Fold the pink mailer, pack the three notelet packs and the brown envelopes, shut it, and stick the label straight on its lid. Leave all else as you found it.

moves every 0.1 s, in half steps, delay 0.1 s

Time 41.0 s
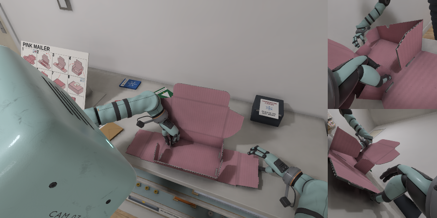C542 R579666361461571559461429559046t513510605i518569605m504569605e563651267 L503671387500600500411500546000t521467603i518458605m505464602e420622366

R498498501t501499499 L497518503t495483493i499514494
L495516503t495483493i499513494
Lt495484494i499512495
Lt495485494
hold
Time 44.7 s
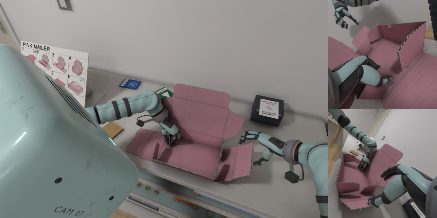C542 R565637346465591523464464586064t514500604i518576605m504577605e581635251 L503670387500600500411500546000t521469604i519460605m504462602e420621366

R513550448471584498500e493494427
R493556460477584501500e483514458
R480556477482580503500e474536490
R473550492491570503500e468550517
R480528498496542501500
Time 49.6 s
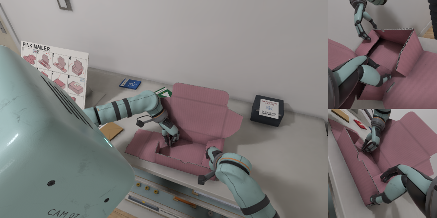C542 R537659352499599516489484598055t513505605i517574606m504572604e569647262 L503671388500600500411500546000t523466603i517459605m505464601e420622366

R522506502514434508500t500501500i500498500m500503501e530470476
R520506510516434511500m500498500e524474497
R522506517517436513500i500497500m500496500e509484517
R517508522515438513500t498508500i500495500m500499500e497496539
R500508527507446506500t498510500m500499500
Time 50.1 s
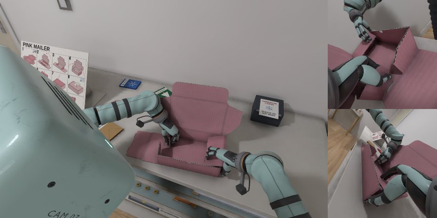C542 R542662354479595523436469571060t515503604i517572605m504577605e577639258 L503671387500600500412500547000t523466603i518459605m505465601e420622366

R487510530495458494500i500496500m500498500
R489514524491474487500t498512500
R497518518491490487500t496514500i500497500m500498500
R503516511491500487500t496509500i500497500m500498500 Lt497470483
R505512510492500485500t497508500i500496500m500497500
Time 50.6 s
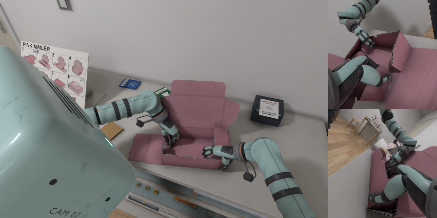C542 R541667360481598511418478553049t516509605i517567605m504575605e576636272 L503671388500600500411500546000t523466603i518459605m505466601e420622366

R507508511492500485500t497509500i500495500m500496500
R507504511495500490500t497509499i500494500m500495500
R508498507500500500500t498511498i500494499m500495499
R508494507507500511500t499512498i500493499m500494499
R511494505510500515500t499513498i500493499m500494500
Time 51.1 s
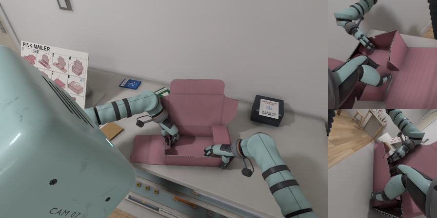C542 R543669362488599507417486554035t515517604i517559605m504569605e576634276 L503671388500600500411500546000t523466603i518459605m505466601e420622366

R511494505510500515500t499513497i500494499m500495500
R508494502507500511500t498514497i500494499m500495500
R504494499t498515496i500494499m500495499
Rt498515496i500494499m500495499
Rt498514496i500494498m500495499
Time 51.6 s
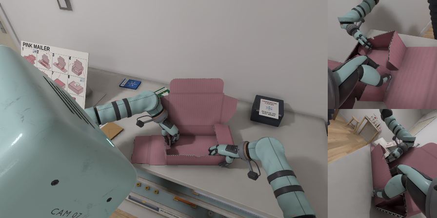C542 R545669362480597513418476553018t516526603i517551604m504561604e575636274 L503671388500600500411500546000t523466603i518459605m505466601e420622366

Rt498514496i500493498m500495500
Rt498515495i500492497m500496499
Rt498517494i500491497m500496499 Lt496471483m500503497
Rt499518493i500490497m500497499
Rt499519493i500489497m500497500
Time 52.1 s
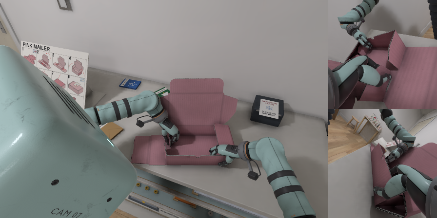C542 R545669362480597513418476553011t517528603i517549603m504554603e575636274 L503671388500600500411500546000t522466603i518459605m504466600e420622366

Rt498520492i500488495 Lm500501500
Rt498521492i500486495m500497500 Lm500500501
Rt498522491i499485494m500496499
Rt497523490i499485494
Rt497525489i499483493m500496499
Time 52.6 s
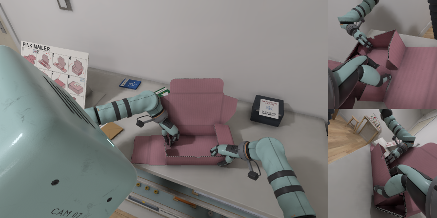C542 R545668362480597513419476553005t519531603i517547604m504550603e575636274 L503671388500600500411500546000t522466603i518459605m504466601e420622366

R498496501501500498500t497524489i500482492 Lt495471483m500501498
R497496503493500489500t497525488i500481491m500497499
R496494505487500480500t496524487i502482491m500497499
R494496505485500475500t496525487i501480490m500497499
R494496505484500476500t495526486
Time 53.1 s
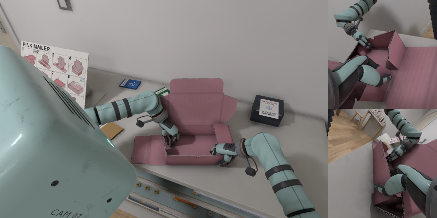C542 R546669362491599506417489554000t520534603i516546604m504545601e576633277 L503671388500600500411500546000t522466603i517459605m504466600e420622366

R496496501490500485500i500479489
Rt495527485i500478488m500499500
R498498499
hold
Rt494526485
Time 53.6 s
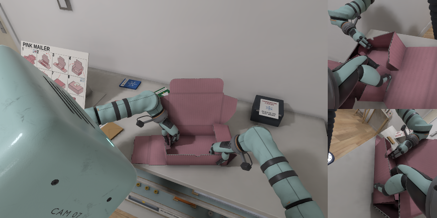C542 R546669363500600500416500555000t520535603i516546604m504543601e577630280 L503671388500600500411500546000t522466603i517459605m504466600e420622366

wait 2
R493496494500502500500
R487496488500506500500t493526485
R481496480500510500500
R474496476498516499500
R469496472498520499500 Lt494471483m500501500
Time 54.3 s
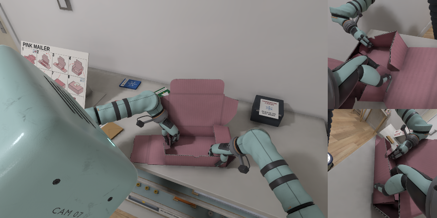C542 R544668360500600501419500559000t520535603i516546604m504543601e578630277 L503671387500600500411500546000t522466603i517459605m504466600e420622366

R464496468500522500500t492526485
R459496469499524502500
R462496472499522502500
R467496478500518500500
R472496483498514499500t491526485
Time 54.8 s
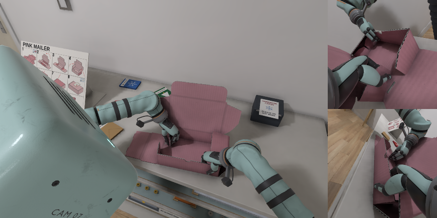C542 R534668352500600501434499575000t520535603i516546604m504543601e579632269 L503671387500600500411500546000t522466603i517459605m505466600e420622366

R480498490498510499500
R489498495t496520490i500483491
R494496498t497507498i500494498
R496496501499500502500t500499500i500501500m500501500
Rt499499500m500502500
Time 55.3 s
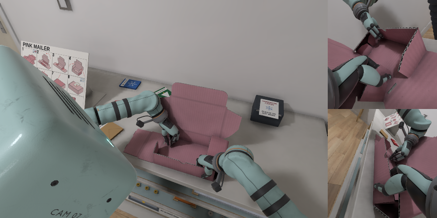C542 R530668349500600500440500580000t521534603i517546604m504543601e579634268 L503671387500600500411500546000t522466603i517459605m505466600e420622366

Rt499499499i500502500m500503500
Rt499499499i500503500m500503500
Rt497495499i500507500m500506501 Lt493471484m500502499
R500498500t494493501i501508501m500507503
Rt491492501m500507503
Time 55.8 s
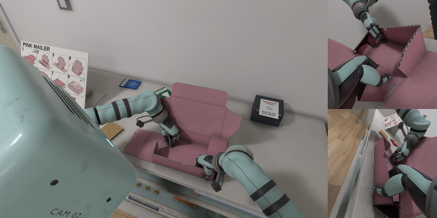C542 R530668349499600500441499580006t521529603i516549604m504547601e579634268 L503671387500600500411500546000t522466603i517459605m504466600e420622366

Rt491493501m500505503 Lm500497502
R500496500t492495501
R500480500t493497500
R500460500m499501500 Lt493471484m500503498
R500438500t497501500
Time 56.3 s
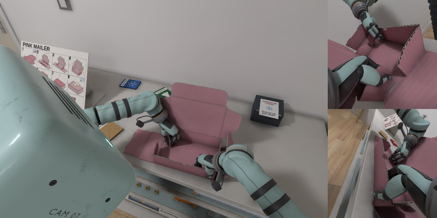C542 R530666349499600500441500580023t511519605i517556605m504554605e580633268 L503671387500600500411500546000t522466603i517459605m504464602e420622366

R500420500t498502500m500501500
R498414501t499504500e516454524 L499504498
R500412500t501504500e514454523 L499502498
R512412495501504504500t504503500 L499498498
R530420490505510510500 L499498498
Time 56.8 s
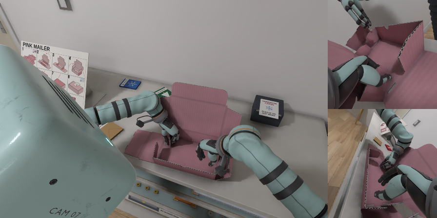C542 R530646349500600500441500580022t509522605i517556605m504555605e584621273 L503671387500600500411500546000t522467603i517459605m505465601e420622366

R561446478510520522500 L499498498
R588478470516530532500t501498500i501502500m500503501e517512388 L499500498
R602494466517536534500t501492500i501508500m500508501e503526378
R602504466515538534500t501487500i500513500m500513500e492526385
R589518466508544523500t500483500i500517500m500516500e489516405
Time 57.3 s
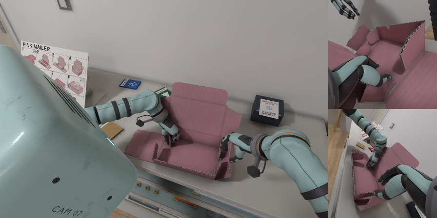C542 R548634344479597514462479590025t512521605i518558605m504558606e589618251 L503670387500600500411500546000t522467603i517459605m505465601e420621366

R574532468497548510500t500485500i500514500m500514500e489506426
R552530474493540502500m500509500
R533524481492528500500
R515514490494516498500 Lt492471484
R503504497
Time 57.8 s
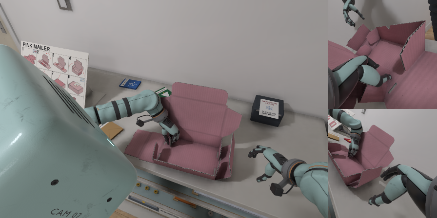C542 R566640337475594523499476597061t513502605i518576606m504576606e587619233 L503670387500600500411500546000t522467603i517459605m505465601e420621366

hold
hold
hold
R497530495489532501500e497512503
R495560494480562503500e491530510
R483558495484572504500e482554524
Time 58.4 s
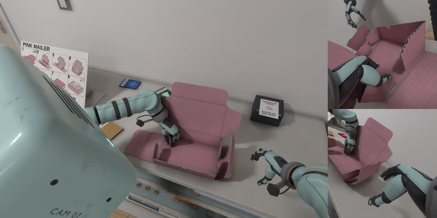C542 R567644336478595521511481598063t513501605i518576606m504577606e587619232 L503670387500600500411500546000t521467603i517459605m505466601e420621366

R470548497491570502500e473570534
R463532499501552498500
R456514501511530493500
R443502508516520488500
R432492517519518485500
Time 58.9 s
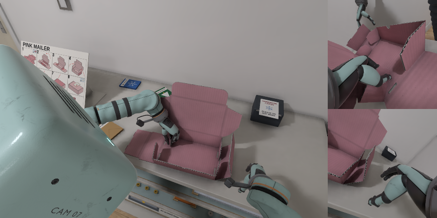C542 R559656336489596526559485579063t513502605i518576606m504577606e579636239 L503670387500600500411500546000t521467603i517459605m505466601e420621366

R426488524523516480500
R430492525524514476500t500501500i500499500m500499500
R441494524521510471500t500502500i500498500e449542545
R453498524515506469500t500510500i500493500m500496499e466524544
R470500522509504476500t500505500i500497500m500498499e478512537
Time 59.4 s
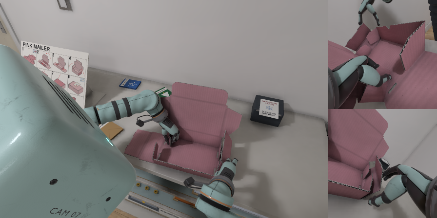C542 R542654342513588545563457565061t513502605i518576606m504576606e563653251 L503670387500600500411500546000t521467603i517459605m505465601e420621366

R483500522505502483500t500505500i500496500m500497500
R489500522502496486500t500498500i500502500m500500501
R489502522497492491500t501497500
R487504521490488497500t501497499
R485506521482482503500i500501500
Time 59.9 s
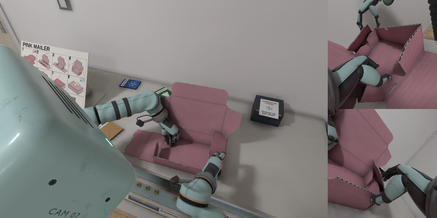C542 R538655349528583549554445563055t512506605i517573606m504574606e560655259 L503670387500600500411500546000t521467603i517459605m505465601e420621366

R490508520470476510500t501503500i500499500m500499500
R492506521461472513500t501508500i500496500m500498499e525474537 Lt491471484
R495506517456470516500t501507501e523470542
R498506514454472515500t502508500i500495500m500496500e517472542
R502502509466478511500
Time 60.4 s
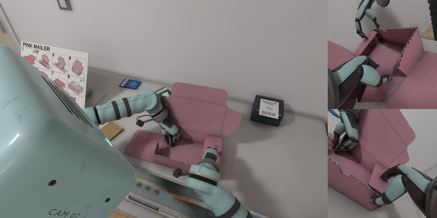C542 R534658353511596526541471587052t512507604i517571605m504572604e564649268 L503670387500600500411500546000t521467603i517459605m505465601e420621366

R505498504481482507500t501503500
R504496501493490504500m500497500
Rm500498500
R502500499t500501500
hold
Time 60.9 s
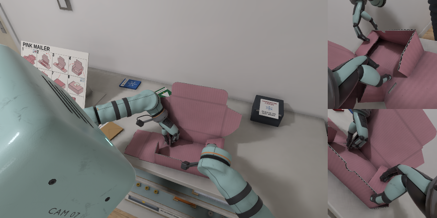C542 R535658354503599511529489595048t513509605i517568605m504569605e567645272 L503670387500600500411500546000t521467603i517459605m505465601e420621366

Ri500501500
hold
Rt499501500m499499501
hold
Rt499500500
R498500499498498501500t500499500i500502500m500501500
R494502498498496501500t500499500i500503500m500502500
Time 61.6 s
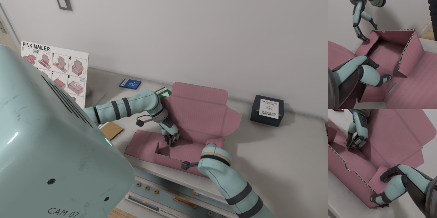C542 R535658354503599511529489595048t513508605i517569605m504569605e567645272 L503670387500600500411500546000t521467603i517459605m505465601e420621366

R492504500498494501500t500494500i500508500m500508500
R492504500498492501500t500494500m500508500
R496504499496490501500t500494500m500508500
R501504498496492501500t500497500m499506500
R501502498498496501500t500499500
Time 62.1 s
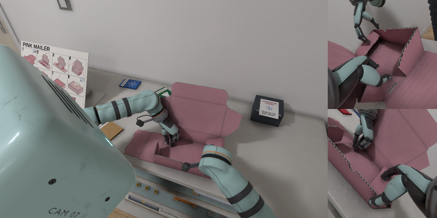C542 R533659354502600508522492597063t513501605i517577606m504577605e568644272 L503670387500600500411500546000t521467603i517459605m505465601e420621366

hold
hold
Rm500502501
hold
hold
R507500492500480500500t500498500i500503500m499504501
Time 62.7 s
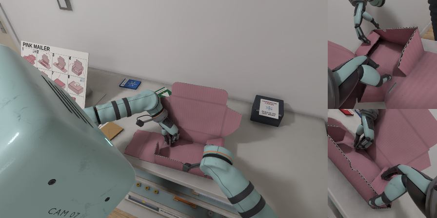C542 R533659354501600507521493598064t513501605i517577606m504579605e569644272 L503670387500600500411500546000t521467603i517459605m505465601e420621366

R511502484502460499500t500497500i500504500m499506501
R516504482506452500500 L499504498
R518504482508448502500m499502500
R518506489510444503500 L499506498
R520506496512442503500t500502500i500498500m500500499 L499508498
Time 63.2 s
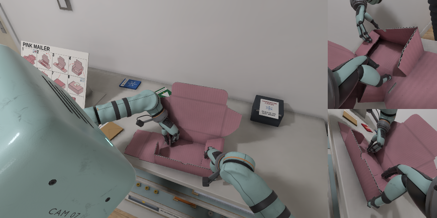C542 R536660351498599512480488597073t513498605i517581606m503586606e577638262 L503670387500600500411500546000t521467603i517459605m505465601e420621366

R522504504513442506500m501496500e521474485
R521504515512442508500t500504500i500496500m501493500e511484505 L498506499
R518506522510446509500m500494500e501492523
R516504524510450509500t500504500i500496500m499500500e494500536
R510502522508456507500t500503500i500499500m500499500
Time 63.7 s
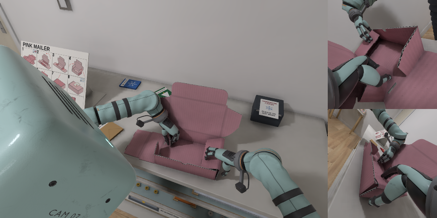C542 R541662354483597518435475571065t513502605i517577605m504582605e581632259 L503670387500600500411500546000t521467603i517459605m505466601e420622366

R506500521505462504500t500506500i500497500m500498500
R504500516501472502500t500506500i500496500m500496500
R501500511500482500500t500506500i500495500m500496500 Lt490471484m500503498
R498498506499490498500t500505500i500494500m500496500
R499498502t500505500i499494500m500496500 Lm500501499
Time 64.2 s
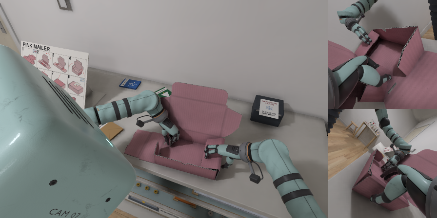C542 R542662358475595516418470549055t513509605i518574605m503578605e579633269 L503670387500600500411500546000t521467603i517459605m504466600e420622366

R500498500500500500500t500505500i499494500m500496500 Lm500497503
Rt500496500i500499500m500495500
Ri500499500 Lm500501500
Rm500496500 Lm500504496
Rm500496500
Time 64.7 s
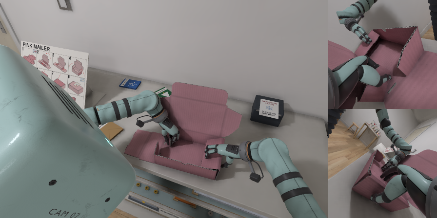C542 R542662358475596515418470549052t513509605i518573605m503575605e579632270 L503670387500600500411500546000t521467603i517459605m504465602e420622366

Ri499498500m500495500
R500500500i500499500m500499500 Lm500501500
R495502503t500507500i500495500m500497500 L498502499
R490502505m500498500 L498500499
R491504503t500507500i500495500m500497500
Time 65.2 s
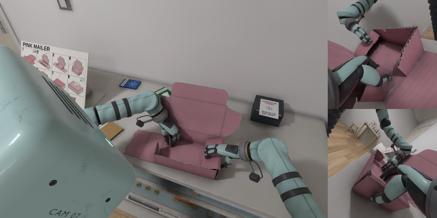C542 R542663358475596515418470549049t513510605i518570605m504573605e579633271 L503670387500600500411500546000t521467603i517459605m504466601e420622366

R495506503t500506499i500495500m500497500
R498512506496500493500m500497500
R502518509491500487500t501506499m500497500
R503520509490502485500t500506500i499496500m500497500 L498504499
R503518509491502483500t500506500i499496500m500496500 L498508499
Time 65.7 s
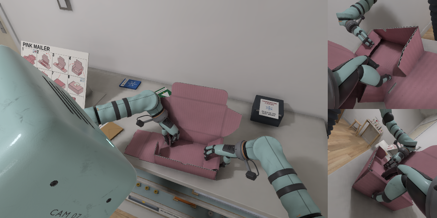C542 R542666360481597511416478550041t513515604i518566605m504569605e578632273 L503670387500600500411500546000t521467603i517459605m504466601e420621366

R505510510492500485500i499495500 L499510498
R508506509495500490500t500507499i500494499m500495499 L498512499
R508502509500500500500t500508498i500493499m500495499
R508498507505500510500t500509498i500493499m500495499
R511496505509500513500t500509498i500493499m500495500
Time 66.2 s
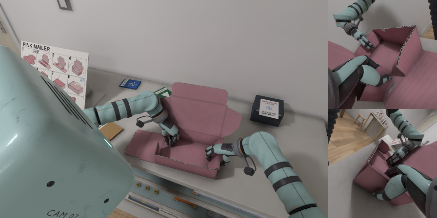C542 R544668362487599507415485551030t513520604i518561605m504564605e578630278 L503671387500600500411500546000t521467603i517459605m504466601e420622366

R511496505509500513500t500510498i500493499
R508496502505500510500t500511498i499493499m500495500
R504494499t499512497i499492498m500495499 Lm500500499
Rt499512497i499492498m500495499
Rt500513496i500491497m500494498
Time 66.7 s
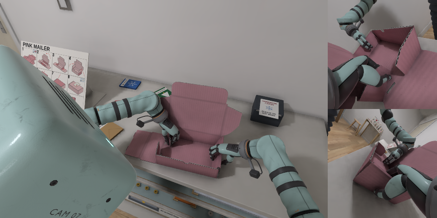C542 R546668363479597512417476550021t513525603i517556605m504560605e577632276 L503671387500600500411500546000t521467603i517459605m504466601e420622366

Rt500514496i500490497
Rt501516495m500494498 Lt490471484m500500501
Rt501517495i500490497m500494498
Rt501518494i500489497m500493498
Rt501519494i499488497
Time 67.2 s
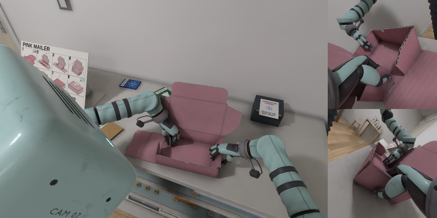C542 R546668363479597512417476550019t513525604i518555604m504559605e577632276 L503671387500600500411500546000t521467603i517459605m504465601e420622366

Rt501520493i499487496m500492498
Rt501521492i499486495m500491497
Rt502523491i500485495m500491497
hold
Rt502525490i499485495m500491497
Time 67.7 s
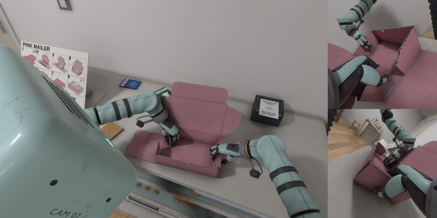C542 R546668363479597512417476550017t513526604i518553604m503557605e577632276 L503671387500600500411500546000t521467603i517459605m504465601e420622366

Rt502526489i499485494m500491497
Rt502528488i499484494m500491497
hold
Rt502529487i499484494m501491497
Rt502530485i498484493m501490496
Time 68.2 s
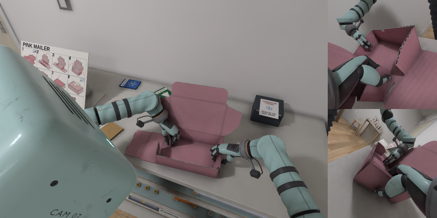C542 R546668363479597512417476550012t513527604i519550604m503554604e577632276 L503671387500600500411500546000t521467603i517459605m504465601e420622366

Rt502531485i498484493
Rt503530484i498486493m500492497 Lm500503497
Rt504531484i500485493
R495498503
Rt506531483 Lt490471483m500501499
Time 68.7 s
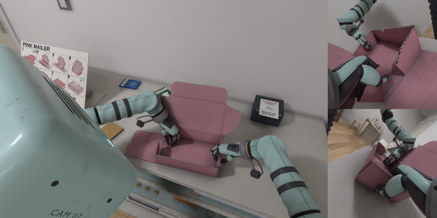C542 R546668362479597512417476550005t511530603i514546603m503550603e577632276 L503671388500600500411500546000t521467604i517459605m504466600e420622366

hold
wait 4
R493496504495500488500 Li497524485m500501500
R491496503486500477500
R490498505483500474500
R492498506485500475500
